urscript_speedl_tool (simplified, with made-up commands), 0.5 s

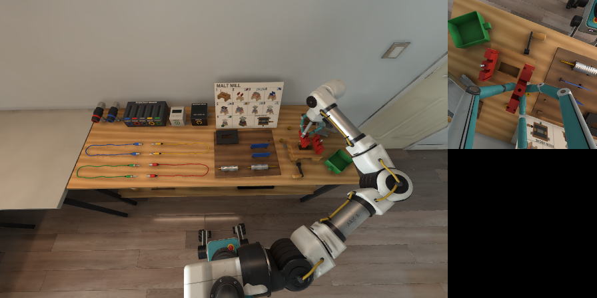R 429 767 499, 5 100 -2, -99 6 15, 16, tips 0 -21 200, 9 6 198, -10 6 198. Base. Camera 979, -1 88 47, 100 1 0

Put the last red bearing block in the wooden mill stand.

speedl(in_tool([-0.001, 0.006, 0.024, 0.04, 0.02, -0.05]), a=5)
rq_move(254)
set_thumb([0.000, 0.000, 0.000])
set_index([0.000, 0.000, 0.000])
set_middle([0.000, 0.000, 0.000])
set_base([0.000, 0.000, 0.000])
